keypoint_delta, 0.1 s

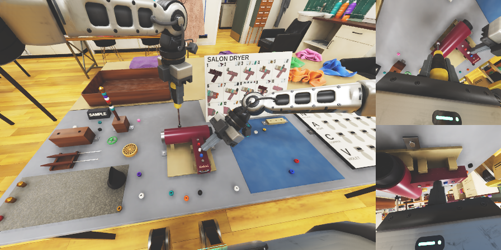R 63 381 248, -65 71 -27, 38 0 -92, 0. L -38 250 363, 1 100 0, 60 0 -80, 29. Base. Head -8 47. Camera 455, 0 73 68, 100 0 0

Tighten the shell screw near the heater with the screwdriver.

R499503500500500500500500500 L499505501479500501518500499 B500500500
